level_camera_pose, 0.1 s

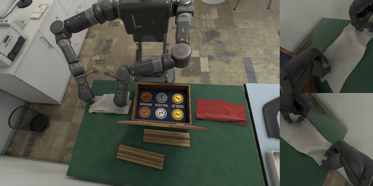R -396 816 371, 0 100 0, 15 0 -99, 5, tips 15 32 124, 16 61 125, 6 44 74, -10 40 66, -21 39 60. L -209 816 337, 0 100 0, 36 0 93, 4, tips 15 -33 124, 16 -60 124, 6 -43 74, -10 -40 65, -22 -39 59. Base. Camera 835, -10 89 43, 99 11 0
R401704343500600500515500401005t500500500i500500500m500500500r500500500l500500500 L448704334500600500536500593004t500500500i500500500m500500500r500500500l500500500 B500500500

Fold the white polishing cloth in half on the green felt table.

Ri499500500 Lt500502501i500497501m500500501r500500501l501500500
